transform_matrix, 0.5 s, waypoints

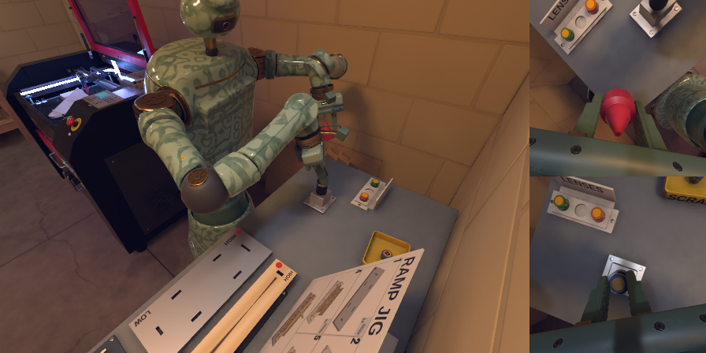R 515 -83 103, 34 14 -93, 36 -93 -1, 23. L 460 85 134, 26 -12 -96, -90 -39 -20, 40. Base. Camera 666 -639 576, -41 65 -64, 86 50 -4
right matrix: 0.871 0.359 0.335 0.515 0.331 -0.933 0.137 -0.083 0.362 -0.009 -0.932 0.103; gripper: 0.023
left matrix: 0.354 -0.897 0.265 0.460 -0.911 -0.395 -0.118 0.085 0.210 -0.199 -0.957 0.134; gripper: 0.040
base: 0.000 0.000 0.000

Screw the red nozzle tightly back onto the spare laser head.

right matrix: 0.881 0.342 0.328 0.514 0.316 -0.940 0.131 -0.084 0.353 -0.012 -0.935 0.118; gripper: 0.040
left matrix: 0.355 -0.897 0.262 0.460 -0.911 -0.395 -0.117 0.085 0.209 -0.198 -0.958 0.134; gripper: 0.000
